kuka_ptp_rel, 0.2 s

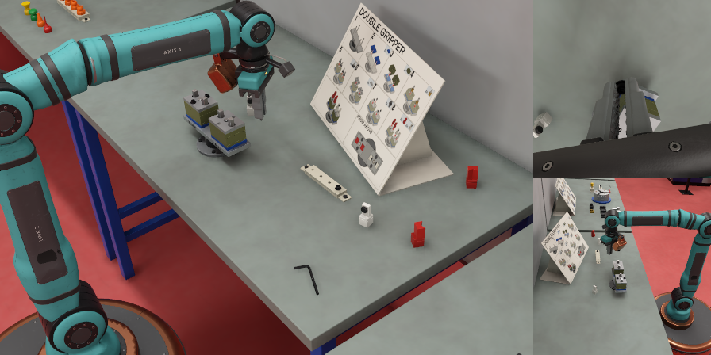R joints 6 -5 100 0 85 -133, 606 -57 150, 0 0 -100, -80 -60 0, 8. Base. Camera -164 -1333 1119, 41 67 -62, 82 -57 -8

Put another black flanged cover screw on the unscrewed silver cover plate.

PTP_REL {A1 -3.36, A2 -1.22, A3 1.36, A4 -0.20, A5 -0.28, A6 -16.52}
GRIP(0.0)
